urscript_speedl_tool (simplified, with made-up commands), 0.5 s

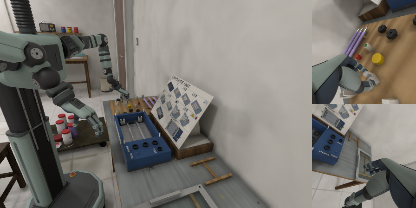R -223 317 465, 0 100 0, 99 0 -16, 81, tips 13 -8 104, 18 87 105, 3 87 105, -11 87 102. L -230 532 1200, 0 100 0, -99 0 -10, 14, tips 12 -20 104, 12 -55 106, 6 -37 62, -8 -34 56. Base. Camera 1376, 2 42 91, 100 -4 0

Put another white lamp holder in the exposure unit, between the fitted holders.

right: speedl(in_tool([0.001, 0.000, 0.000, 0.00, 0.00, 0.00]), a=5)
right: rq_move(0)
right: set_thumb([0.000, 0.000, 0.000])
right: set_index([0.000, 0.000, 0.000])
right: set_middle([0.000, 0.000, 0.000])
right: set_ring([0.000, 0.000, 0.000])
left: speedl(in_tool([-0.001, 0.001, -0.046, 0.00, 0.00, 0.00]), a=5)
left: rq_move(255)
left: set_thumb([0.002, -0.018, -0.004])
left: set_index([0.003, 0.014, -0.004])
left: set_middle([0.000, 0.000, -0.009])
left: set_ring([0.000, 0.000, -0.008])
set_base([0.000, 0.000, 0.000])
